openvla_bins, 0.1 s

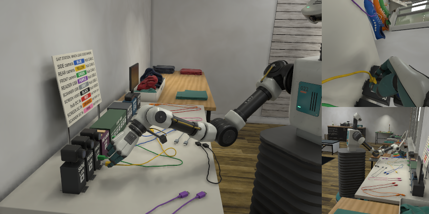R -179 203 913, -66 67 34, -17 31 -94, 2, tips 15 35 124, 16 59 125, 6 45 62, -10 43 56, -22 42 51. Base. Camera 1325, 2 -96 -28

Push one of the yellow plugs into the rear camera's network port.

119 130 129 128 126 129 0 128 130 127 128 126 127 128 128 128 128 128 128 128 128 128 128 128 128
